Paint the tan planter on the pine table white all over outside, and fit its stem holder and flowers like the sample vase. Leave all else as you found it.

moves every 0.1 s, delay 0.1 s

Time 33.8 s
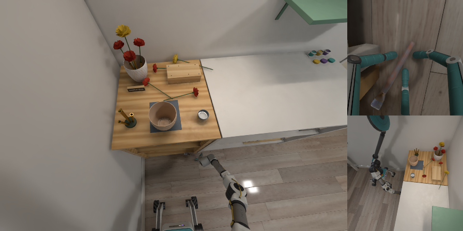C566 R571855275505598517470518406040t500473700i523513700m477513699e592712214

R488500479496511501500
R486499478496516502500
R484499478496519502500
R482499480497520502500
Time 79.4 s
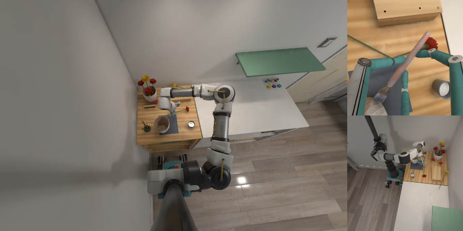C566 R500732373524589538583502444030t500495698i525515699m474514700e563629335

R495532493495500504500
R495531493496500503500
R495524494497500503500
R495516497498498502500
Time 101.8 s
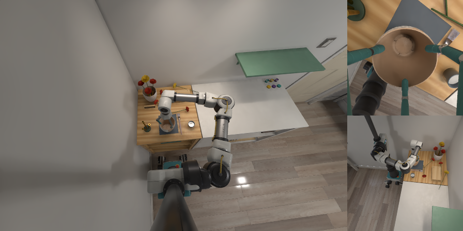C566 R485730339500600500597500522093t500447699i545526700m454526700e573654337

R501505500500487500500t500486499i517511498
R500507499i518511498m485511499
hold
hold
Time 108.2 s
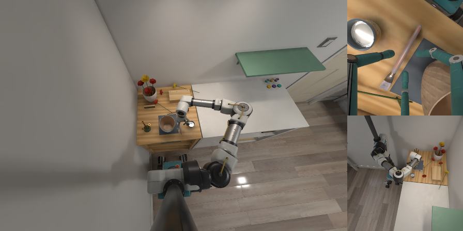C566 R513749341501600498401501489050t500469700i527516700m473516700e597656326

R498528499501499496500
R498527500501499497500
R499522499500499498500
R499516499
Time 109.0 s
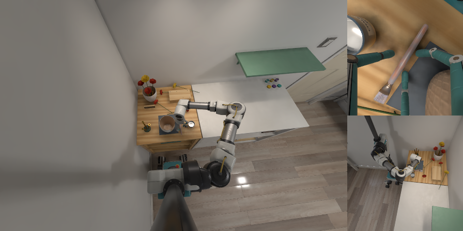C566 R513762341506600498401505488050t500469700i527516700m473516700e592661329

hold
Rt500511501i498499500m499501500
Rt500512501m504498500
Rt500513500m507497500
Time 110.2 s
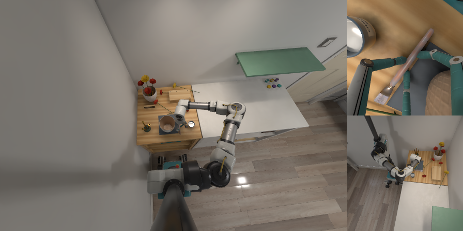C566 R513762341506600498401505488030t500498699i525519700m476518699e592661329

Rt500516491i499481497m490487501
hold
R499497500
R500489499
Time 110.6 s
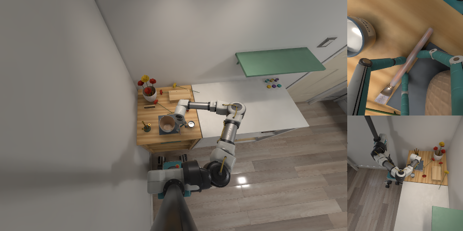C566 R513762341505600498401505488033t500497698i526517699m469517699e592661329

R502478497498501500500
R508460490491501500500
R515446483483502499500
R522439478473502499500
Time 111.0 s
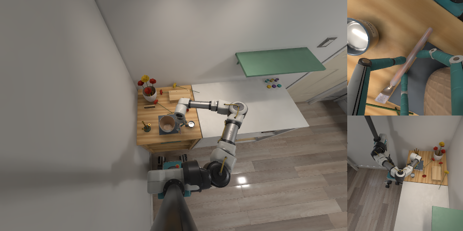C566 R514756340505600495401505488034t500496698i526516699m467517700e594658328

R526438477466502499500
R529442480461503499500e509496494
R530446483458503498500e503501498
R532452487457503498500e497501502
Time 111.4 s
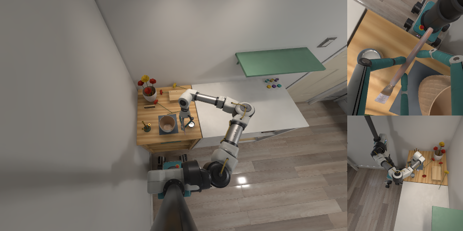C565 R523735330506592461401502490034t500496697i526516699m467517700e599655325

R533460489458502498500e494498504
R532472491464502499500e494496504
R528484492472501499500e497502502
R519498496483501499500e497507502
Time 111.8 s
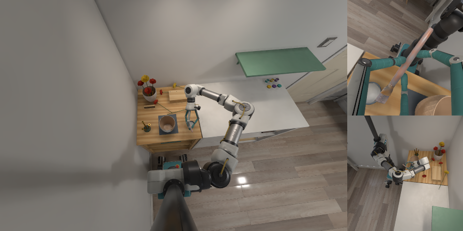C566 R534718324505562422400499493035t500496697i526516699m467517700e598654325

R510508500
R503509502
hold
hold
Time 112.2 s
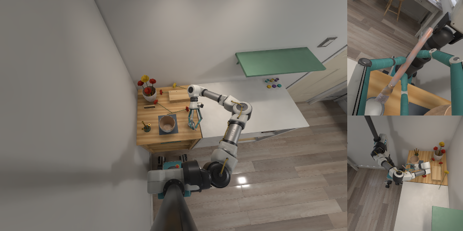C566 R539718323505550413400498494035t500496697i526516699m467517700e597656325

hold
R499507504
R498514508
R498520511
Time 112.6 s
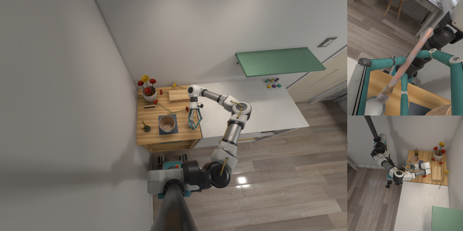C566 R539719323505550414400499494035t500496697i526516699m467517700e597656326

R499521512
R499518510
R499514507
R499506502
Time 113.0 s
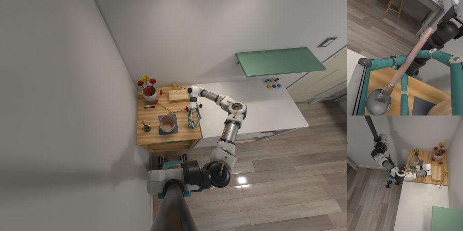C566 R539727328505550413400499494035t500496697i526516699m467517700e593660328

R499497498
R498487491
R496480486502499500500
R490474477504496501500
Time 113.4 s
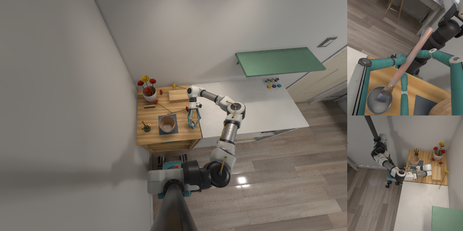C566 R539727328505550414400499494035t500496697i526516699m467517700e592660328

R483471469507492502500
R473470460511488503500
R465472455515484505500
R459476452518480505500
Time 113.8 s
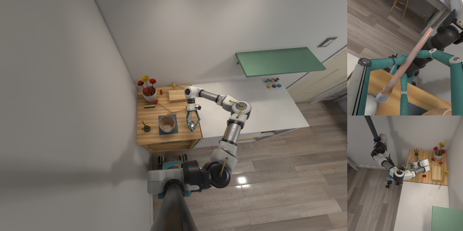C566 R535719319511557418401498486035t500496698i526516699m466516700e596654326

R456479453518478505500
R456482457517478504500e465472515
R457484464515480503500
R462487472512484503500
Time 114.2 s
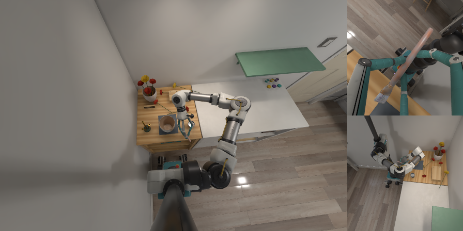C566 R522712305525573437408498461035t500496698i526516699m466516700e588645330

R466491479508488502500
R474497489505493501500
R481502497
R489503502501499500500
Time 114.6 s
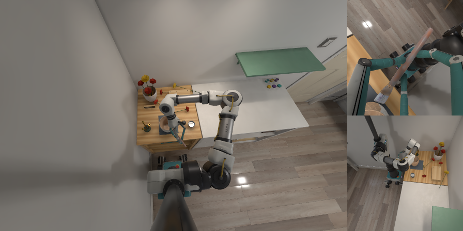C565 R511710298533581451416502446035t500496698i526516699m466516700e574638334

hold
hold
hold
R497499504501500501500
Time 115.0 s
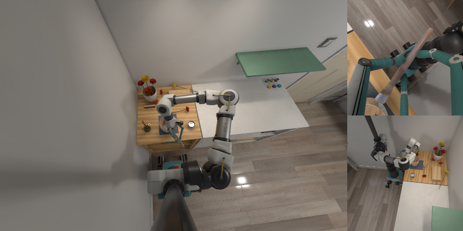C566 R508711298534581452417502445035t500496698i526516699m466516700e572638335

R495499508502499502500
R495501508
R497505504
R499513499502500501500
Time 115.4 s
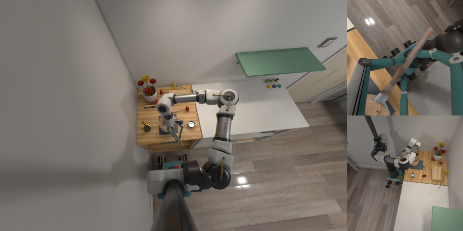C566 R507711301533582454417502444035t500496698i526516699m466516700e571638335

R500521497504500502500
R500527496505500503500
R500529497505500503500
R499531498505500503500
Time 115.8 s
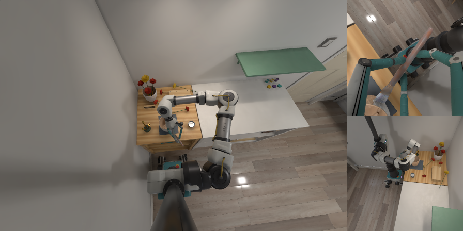C566 R507717301531584457417502444035t500496698i526516699m466516700e572640335

R499533499505500503500
R498533501506500503500
R497534502506500503500
R497534503506500503500
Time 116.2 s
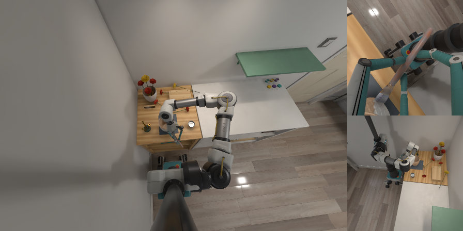C566 R507729301528588461417502444035t500496698i526516699m466516700e573645336

R496533504506500503500
R496532505505500503500
R495530506505500503500
R496524505504500502500
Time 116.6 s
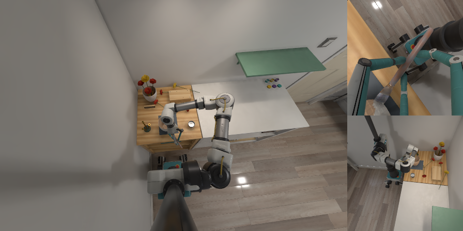C566 R506741303525591467417503445035t500496698i526516699m466516700e572650337

R498516504503499502500
R506508506502493501500
R514503509501487501500
R520500513501482500500
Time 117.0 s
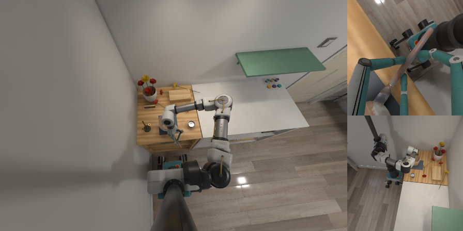C566 R506748305524593471418503443035t500496698i526516699m466516700e572653337

R520499516501481500500
R516498515500483500500e508492497
R511497513500487499500e505493498
R507490507499492498500e501491499
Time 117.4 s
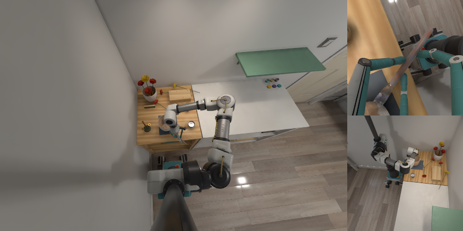C566 R513748311529593477432503427035t500496698i526516699m466516700e575651336

R504483502498496497500e502490499
R502474498497499497500e500488499
R501468497497500496500e501484498
R501465496496500496500
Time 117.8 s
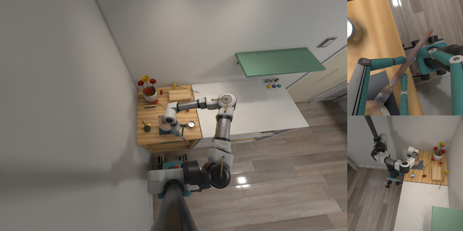C566 R515744313532592477437503422035t500496698i526516699m466516700e575648336

R500463498496500495500
R499464498496500495500
R498463500496500495500
R497461500496500495500
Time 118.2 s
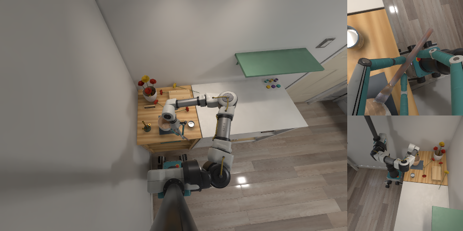C565 R516734313537589473437503422035t500496698i526516699m466516700e574644336

R496460501495500495500
R495460503495500495500e490479498
R494461504495500495500e487470496
R494462504496500495500e485465494
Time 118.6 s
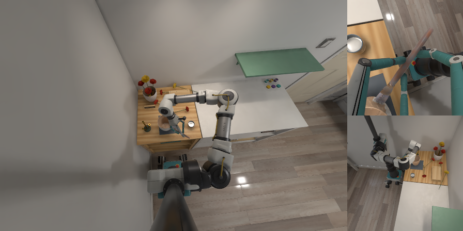C565 R515720313542585468438502422035t500496698i526516699m466516700e571637336

R494463503496500495500e484461492
R496466500496500495500e488470493
R500470498496500495500e494479494
R501480498
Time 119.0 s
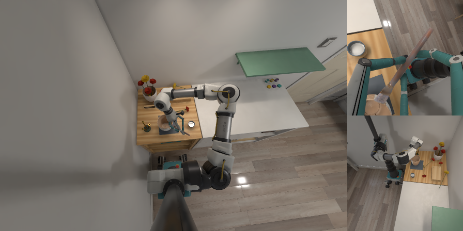C566 R514706314547581464438501422035t500496698i526516699m466516700e566623333

hold
hold
hold
hold
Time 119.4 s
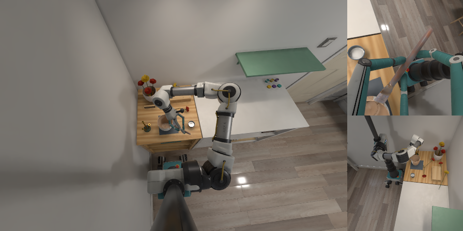C566 R515700313549579462438501422035t500496698i526516699m466516700e565621332

R512505502498503499500
R527512506496506497500
R542519511492510495500
R550522515489513493500
